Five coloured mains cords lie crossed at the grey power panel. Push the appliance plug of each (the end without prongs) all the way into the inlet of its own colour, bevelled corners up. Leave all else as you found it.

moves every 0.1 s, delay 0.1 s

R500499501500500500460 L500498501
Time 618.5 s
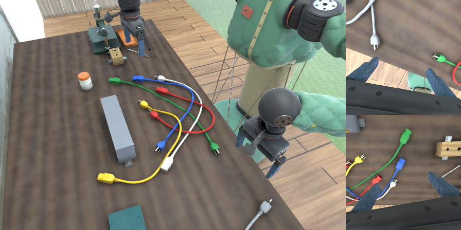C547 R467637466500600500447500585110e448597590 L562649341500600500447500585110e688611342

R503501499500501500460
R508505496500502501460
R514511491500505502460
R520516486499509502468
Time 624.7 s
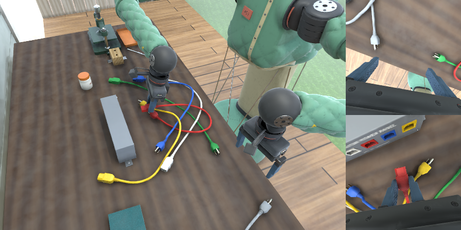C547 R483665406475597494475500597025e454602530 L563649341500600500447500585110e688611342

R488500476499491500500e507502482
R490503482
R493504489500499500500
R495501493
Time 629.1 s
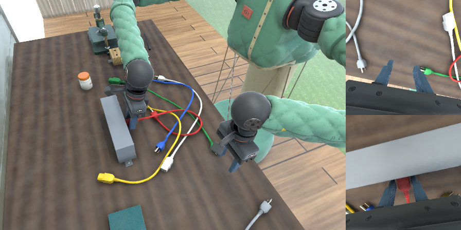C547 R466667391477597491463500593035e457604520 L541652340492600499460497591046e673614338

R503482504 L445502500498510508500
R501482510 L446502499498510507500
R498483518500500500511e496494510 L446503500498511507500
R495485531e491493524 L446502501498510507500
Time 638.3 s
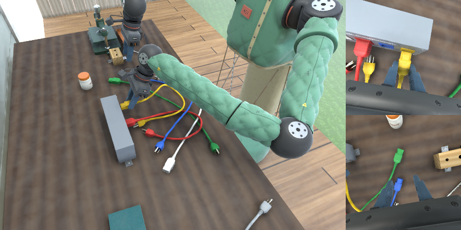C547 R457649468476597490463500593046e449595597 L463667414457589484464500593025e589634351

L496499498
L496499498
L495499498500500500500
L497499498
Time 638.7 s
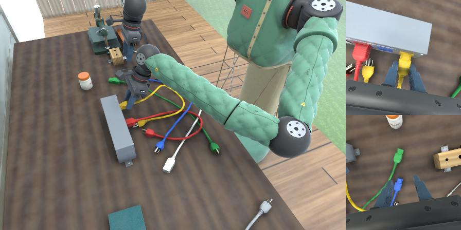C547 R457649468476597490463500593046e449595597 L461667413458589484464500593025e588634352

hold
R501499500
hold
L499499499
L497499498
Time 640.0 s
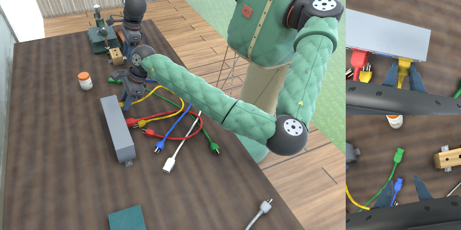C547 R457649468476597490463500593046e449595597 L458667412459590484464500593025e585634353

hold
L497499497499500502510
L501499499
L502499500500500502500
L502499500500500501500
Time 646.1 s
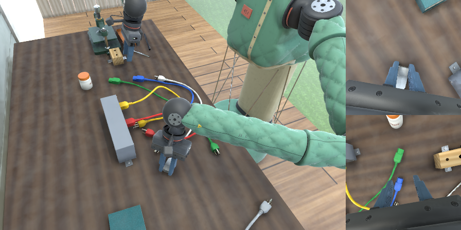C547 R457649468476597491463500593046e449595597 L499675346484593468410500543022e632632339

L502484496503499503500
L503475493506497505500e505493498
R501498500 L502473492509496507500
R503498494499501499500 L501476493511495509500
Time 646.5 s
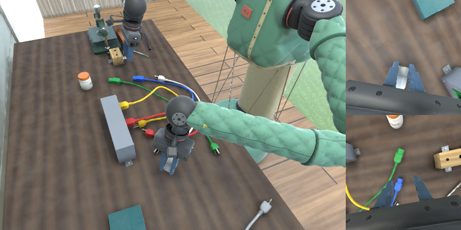C547 R457649468476597491463500593046e449595597 L500668343480594473409492540022e634630338

R506498484498501496500 L501484496512494510500
R511497470496502493500 L500488497514494512500
R515496459495502491500e496505463 L499490497514494512500
R517496453494502489500 L499490498514494511500e511505501
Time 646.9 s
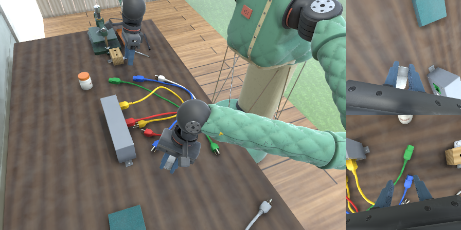C547 R460648457483598487466507594046e448596591 L500662341467594489409471528022e642630337

R519495449493503488500 L500488498514494511500
R519494449493503488500 L500487498514494511500
R519495449493503488500 L500489499514494511500
R518495450493503488500 L500489497513494511500
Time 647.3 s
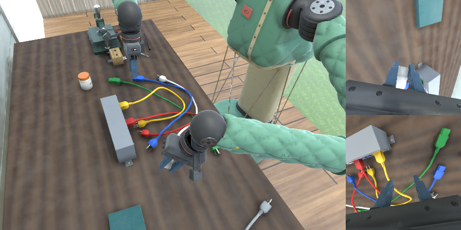C547 R468647434500598478472521594046e447599573 L499658339452588505413452512022e649631338

R518494448492503488500e503518457 L500489496514493512500
R518494448492503488500e505516457 L500491496514494512500
R519493448493503488500e507517456 L501492494514494512500e503510502
R519494448493503488500e509521455 L500494494514494511500e510512503
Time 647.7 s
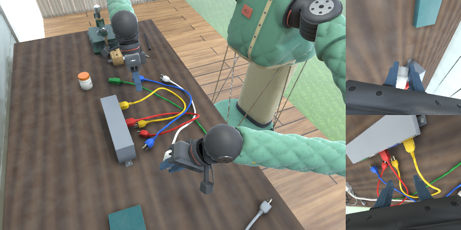C547 R475645411516593468481535592046e448605556 L499654337437576517422438492022e657633338

R518493448492503488500e511521455 L500492493514493512500
R518494448492503488500e513522455 L501495493514493512500e510513504
R519493449493503488500e515522454 L502493492514494512500
R519493448493503488500e517521454 L501495493514494511500
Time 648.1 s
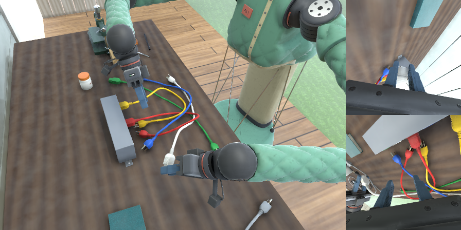C547 R483642387531585457493547588046e452612538 L499652333424560524435429471022e664636340

R517492449492503488500e518519457 L501492492514494511500
R517493450492503488500 L502493492514494512500
R517493449493503488500 L502493492514494512500
R518491448493503488500 L501493492514494511500
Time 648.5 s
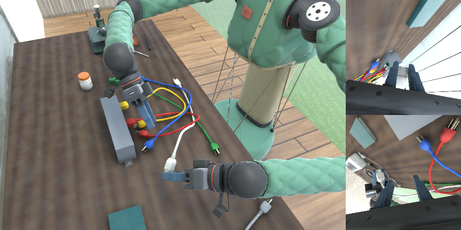C547 R490640364544573448506555583046e458619520 L500650329413540528451428450022e670641342

R518493449493504488500e529517454 L501493492514494511500
R516493452493504489500 L502493492513494511500
R515492456493503490500 L502493493512494510500
R511495468495502492500 L501495495509495507500
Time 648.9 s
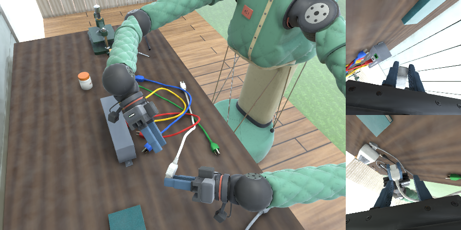C547 R497637341553559439520561577046e469626502 L500648324405520526468434433022e673648344

R507495479496502495500 L501496497506497505500
R502496492 L501496500503499503500
hold
hold
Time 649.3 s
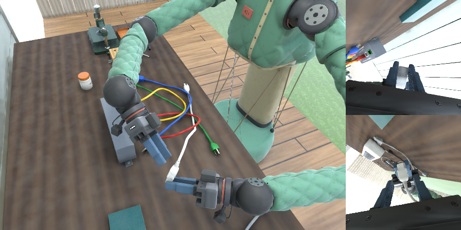C547 R499636333555553436525562574046e476629493 L500647323403512523474437426022e674653346

L500498501
R501499501
L500498501501500500500
R501498501500500500494
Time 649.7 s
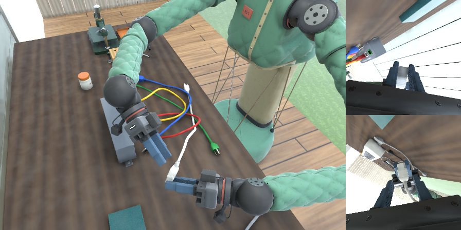C547 R500636333555553436525563574046e475629493 L500647323403512523474437426022e674653347

R503500499499500500500
R507503495 L501497501
R510507491
R513509488499500500500 L501498501
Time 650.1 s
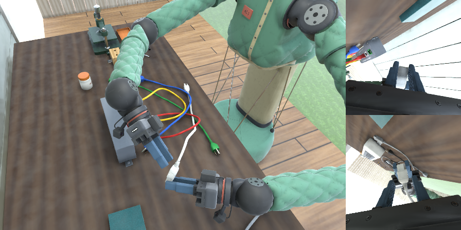C547 R501638331555553435525563573040e477630492 L500647323403512523475438426022e674653347

R511508490e515503484
R507505495
R503500499 L500497502
hold
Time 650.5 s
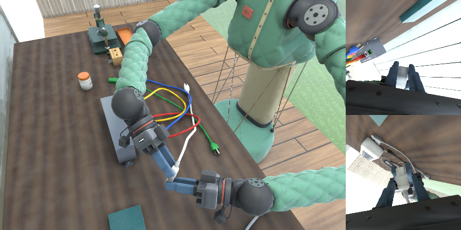C547 R505642326555552435525564573040e480631488 L500647323403512523475438426022e674653347

R501498501500501500475
hold
hold
hold
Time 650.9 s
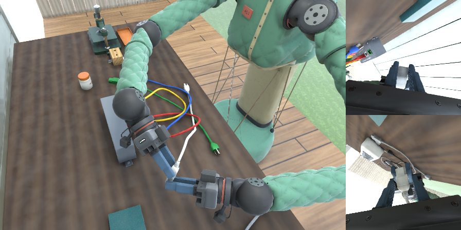C547 R505642326555552435526564573029e480631488 L500647323403512523475438426022e674653347

hold
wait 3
L500498501500500500524
hold
hold
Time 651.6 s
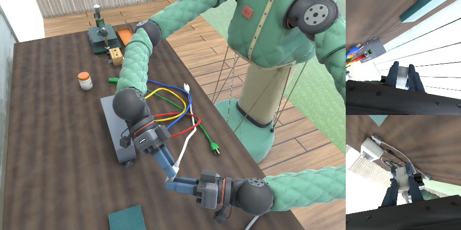C547 R505642326555552435526564573025e480631488 L500647323403512523475437426024e674653347

hold
hold
hold
L504497501
L511496500498501499500
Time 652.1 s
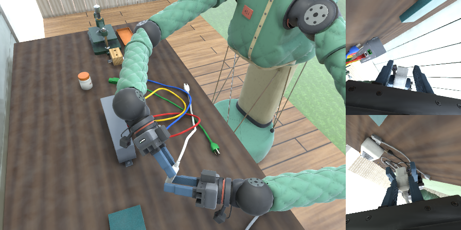C547 R505642326555552435526564573025e480631488 L500647323403512523474438426046e674653347

R500498503501500501500 L520495498496502499500
R498500507502499503500 L529495496495504498500
R496502513503499507500 L531496494492506497500
R493504520504499512500 L525496494489507496500
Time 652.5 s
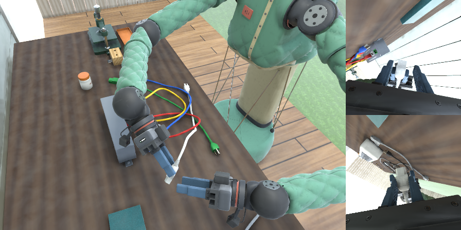C547 R505643328553556436523563574025e479630489 L510646321405516527470434432046e681650347

R490506525506499515500 L515498496487508496500
R489508527507498516500 L509499497486509495500e490497496
R489508528508498517500 L506499497485510495500e484497494
R490508528508498517500 L505499496485510495500
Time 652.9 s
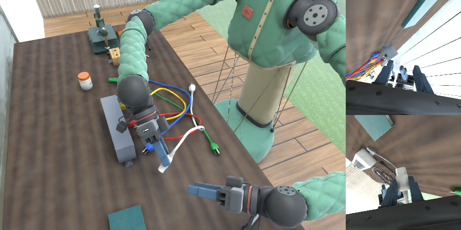C547 R500647338540571443508560580025e473623495 L516646318410528534458424450046e683645346

R489508529508498518500e493474507 L505500497485510495500
R489507529508498518500 L505499497486510495500
R488506528507498517500 L505499497486509495500
R489506528507498517500 L505499496485509495500
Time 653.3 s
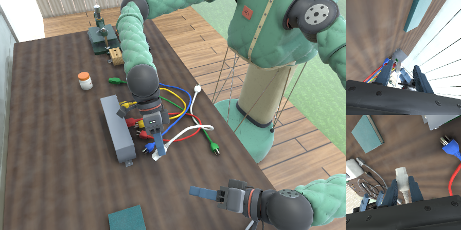C547 R496650348523585452493551586025e468610501 L518647316417540539448419473046e679643344

R488506528508498517500 L505499496485510495500
R489506528508498517500 L505499496485510495500
R489506529507498518500e500479501 L505499495485509495500
R488506529507498518500e501479500 L506498495485509495500
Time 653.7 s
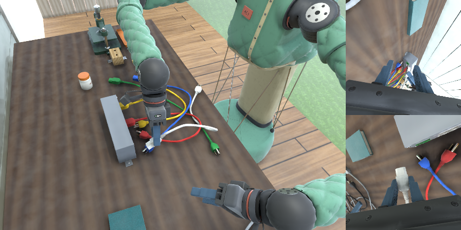C547 R491654360501593462479537590025e465601506 L520647314426555540440420499046e675641343

R488504528508498517500e503480498 L506499496485510495500
R489506528508498517500e503483499 L505500495485510494500
R488505528507498517500e503483499 L505498494485509495500
R488505528507498517500 L505499495485509495500
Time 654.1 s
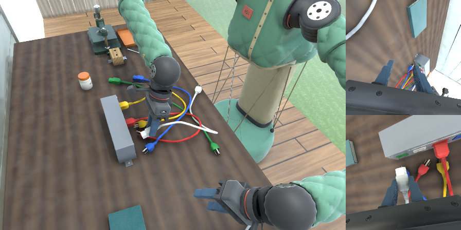C547 R486657372477593472469520593025e464590509 L522648311436568536437427526046e671638341

R488505525507499516500 L506499495485510495500
R489508518506499512500 L505498494486510495500
R488511510504499508500 L505499494485509495500
R488514503 L505498494485509495500
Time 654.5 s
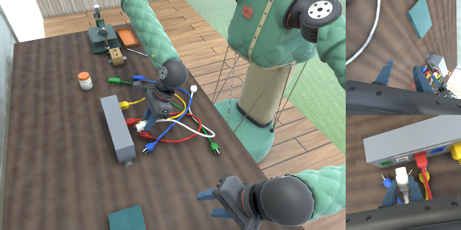C547 R480661383456588481464502593025e465583510 L525648308447581527438442553046e667636340

R490513500501500501500 L506498494485510495500
R493509499500500501500e504509490 L505498494485510495500
R497504499 L505498493485509495500
L506497493485509495500
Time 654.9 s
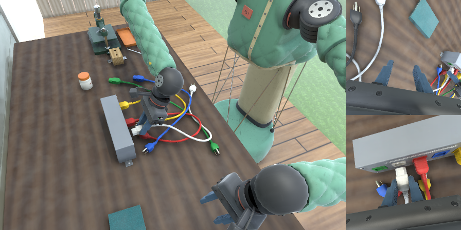C547 R476667382454587483464500593025e465585509 L527648305455588516444458571046e665633339

L505497494485509495500
R500498502 L505497494485510495500
L504497494486509495500e492496498
L504497493486509495500
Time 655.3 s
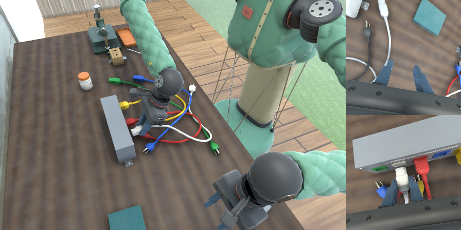C547 R476667382453587482464500593025e465585509 L529648301464593500454483587046e665631339

R501498501 L504497495488508496500
L503498497492505497500
L502498498495503498500
hold
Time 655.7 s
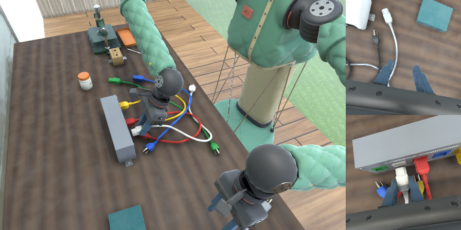C547 R476667382454587482464500593025e465585509 L530648298468594489462498593046e665629338

hold
hold
R499498501500499501500
R497498500
R496498500499499501500
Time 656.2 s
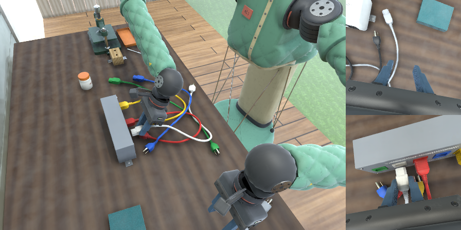C547 R475667382453586482464500593025e465585509 L530648298469594488463500593046e665629338

R496498500
R496498500
R495498499
R495498499
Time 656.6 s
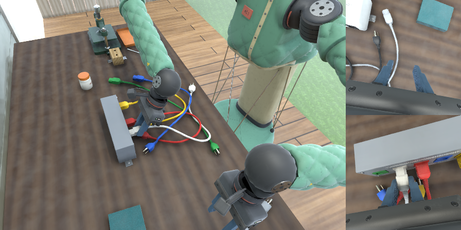C547 R474667381452586481463500593025e465586509 L530648298469594488463500593046e665629338

R495499499
R496499500
R497499500
hold
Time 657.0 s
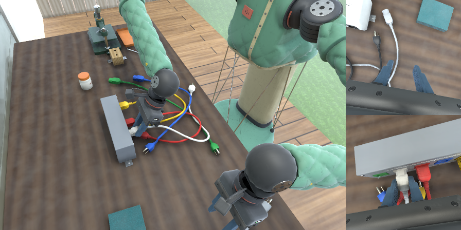C547 R472667381453586481463500593025e465586509 L530648298468594488463500593046e665629338

hold
R495499499
R493499498500500501500
R492499498
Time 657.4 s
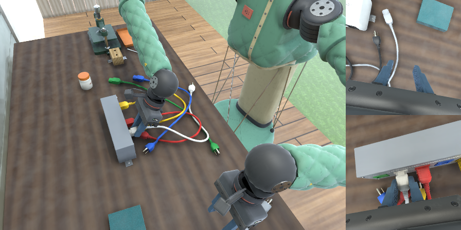C547 R472667381453586481463500593025e465586509 L530648298469594488463500593046e665629338

R491499497499499501500
R488499497
R487499496499499502500
hold
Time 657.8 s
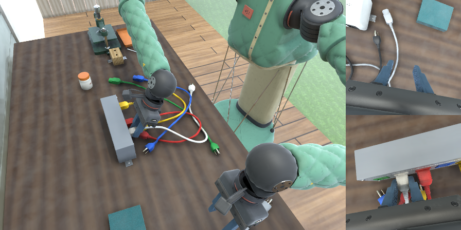C547 R470667380453586482463500593025e465587509 L530647298468594488463500593046e665629338

hold
L500498501
R492499498498500502510e503502494
R497499500499500501500
